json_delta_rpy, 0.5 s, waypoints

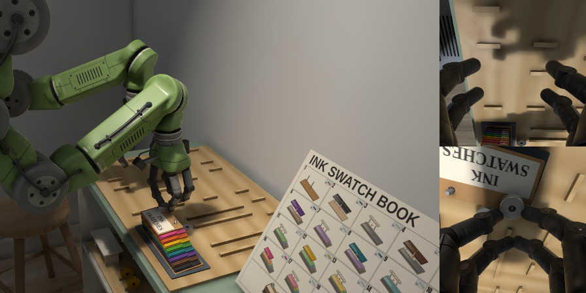R 403 -132 815, 8 2 -100, -28 96 0, 16, tips 17 -16 146, 18 16 145, -18 6 143, -18 -6 143. L 396 64 843, 0 0 -100, 100 0 0, 69, tips 18 42 147, 18 -42 147, -18 -42 147, -18 42 147. Base. Camera -11 -1059 1368, 46 80 -38, 88 -48 5

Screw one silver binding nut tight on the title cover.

{"right": {"position": {"x": -8.5, "y": -18.7, "z": -2.2}, "rotation": {"roll": 0.0, "pitch": 0.2, "yaw": -66.3}, "grip": 0.00, "thumb": {"thumb_x": 1.3, "thumb_y": 7.5, "thumb_z": -1.5}, "index": {"index_x": 0.0, "index_y": -7.3, "index_z": -1.5}, "middle": {"middle_x": 0.0, "middle_y": 0.0, "middle_z": 1.0}, "ring": {"ring_x": 0.0, "ring_y": 0.0, "ring_z": 1.0}}, "left": {"position": {"x": 0.1, "y": -0.5, "z": -0.1}, "rotation": {"roll": 0.0, "pitch": -0.2, "yaw": -0.5}, "thumb": {"thumb_x": 0.0, "thumb_y": 0.2, "thumb_z": 0.0}, "middle": {"middle_x": 0.0, "middle_y": -0.8, "middle_z": 0.0}, "ring": {"ring_x": 0.0, "ring_y": 0.3, "ring_z": 0.0}}, "base": {"forward": -0.1, "left": 0.4, "turn_left": 0.0}}
